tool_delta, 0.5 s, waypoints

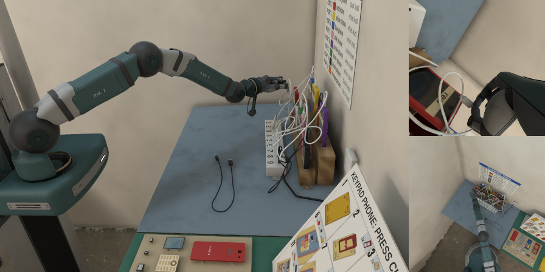R 273 427 1179, 100 5 -5, 5 -1 100, 0, tips 17 38 107, 19 51 108, 7 45 63. Base. Camera 606, -5 46 89, 99 11 0

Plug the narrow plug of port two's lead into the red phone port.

R473498512501500500500t502510495i502491494m500500501 B500500500
